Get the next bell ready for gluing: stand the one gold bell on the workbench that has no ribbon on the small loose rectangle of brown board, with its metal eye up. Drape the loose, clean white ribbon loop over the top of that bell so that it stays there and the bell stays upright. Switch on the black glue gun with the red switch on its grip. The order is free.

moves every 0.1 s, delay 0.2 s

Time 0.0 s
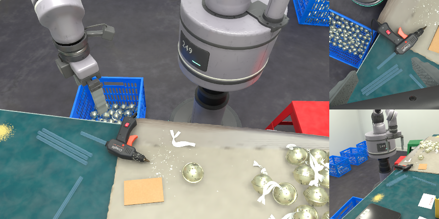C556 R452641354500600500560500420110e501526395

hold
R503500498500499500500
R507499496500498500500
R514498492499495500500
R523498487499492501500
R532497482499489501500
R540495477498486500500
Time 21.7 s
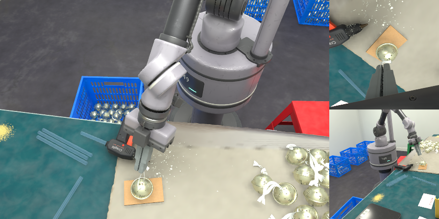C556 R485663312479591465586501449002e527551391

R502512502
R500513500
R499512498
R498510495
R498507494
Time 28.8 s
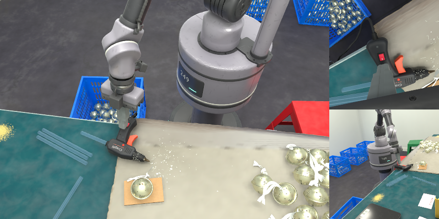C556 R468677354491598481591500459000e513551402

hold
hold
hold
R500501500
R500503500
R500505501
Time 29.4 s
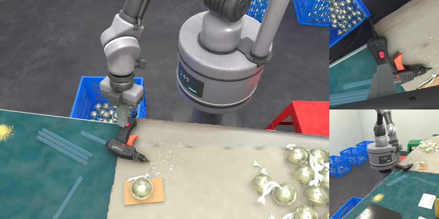C556 R468675354491598481591500459000e514550403

R501505501
R501505501
R500505501
R500505501
R501505501
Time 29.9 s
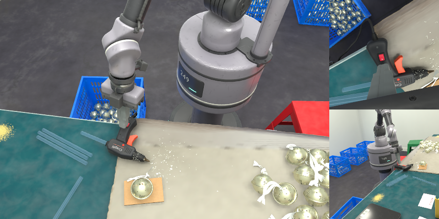C556 R468677354491598481591500459000e513550403

R501505501
R500504500
R500504500
R500504500
R500504500
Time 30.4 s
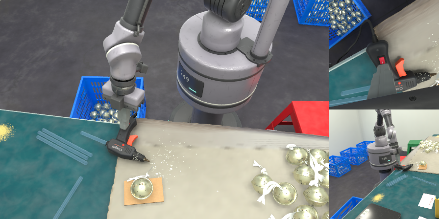C556 R468680354491598481591500459000e512551402

R500504500
R500505501
R500505501
R500507501
R500500500
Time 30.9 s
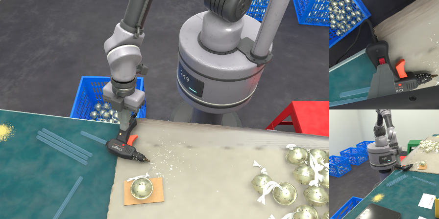C556 R468681354491598480591500459000e511552401

hold
hold
hold
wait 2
R500496501
R500491501
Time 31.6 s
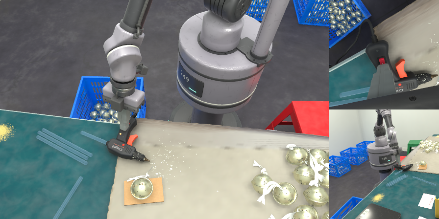C556 R468681354491598481591500459000e511552401

R500484500
R500480500
R501483500
R500489500
R499495499
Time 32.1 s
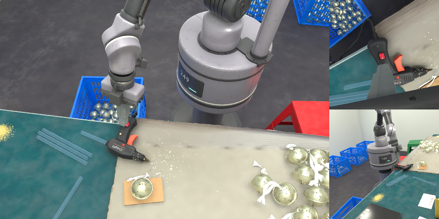C556 R469674355491598481591500459000e514549404

R500498500
hold
hold
R501501497499499500516
R503501493498497500500
R506501487497495501500
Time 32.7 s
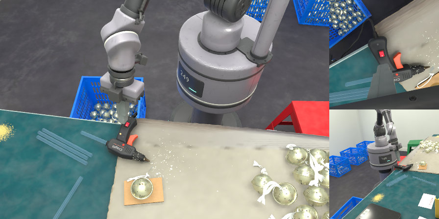C556 R469672355491598481591500459000e516548405

R509501482494493501500
R512502475492490501500
R515502470490487502500
R517503466489486502500
R518504464489486502500
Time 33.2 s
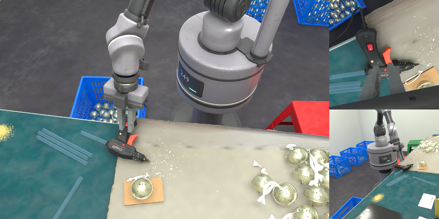C556 R473673346492596472595499470016e516549403

R518506464489486502500
R517508466489487501500
R515511469492490501500
R514513473494494501500
R511511480496496500500
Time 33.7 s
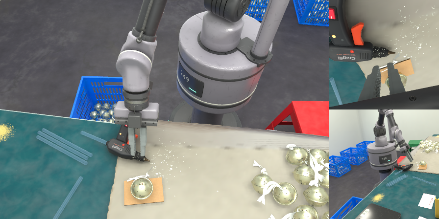C556 R482676327499588453600499495016e515553396

R506508488497497500500
R503505493
R501502496
R500501498499500500500
hold
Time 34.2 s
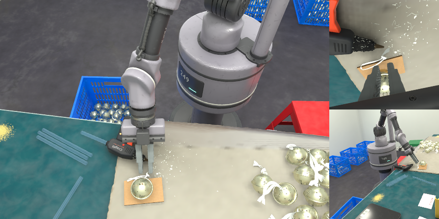C556 R487681318502585448600500503016e514558390

hold
hold
R500503500
R500507500
R500511500
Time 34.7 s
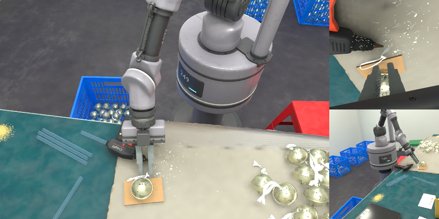C556 R487682317502585447600500503016e514558389

R500514500
R500512500
R500508500
R500505500
R500503500
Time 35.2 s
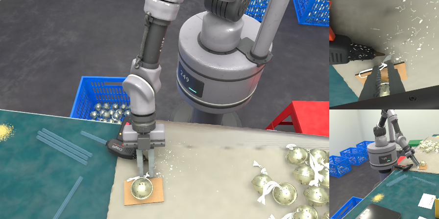C556 R487687317502585447600500503016e512562386

R500502500500500500492
R500502500500500500492
R500502500500500500492
R500502500500500500494
hold
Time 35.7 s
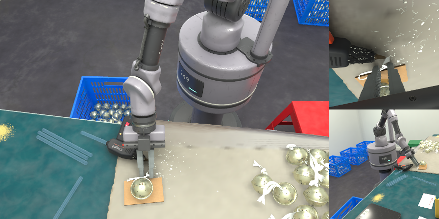C556 R487689317502585447600500503016e511562386

hold
hold
R499502499501500500495
hold
R500502499
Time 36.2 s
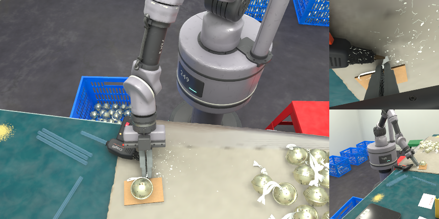C556 R487689317502585447600500503004e511562386

hold
hold
R500501499500500500508
R500499499
R500495499
R500487499
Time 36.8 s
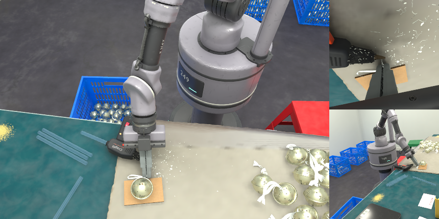C556 R487689318502585447600500503001e511562386

R500481500
R500474500
R500468499
R500464499
R500463497
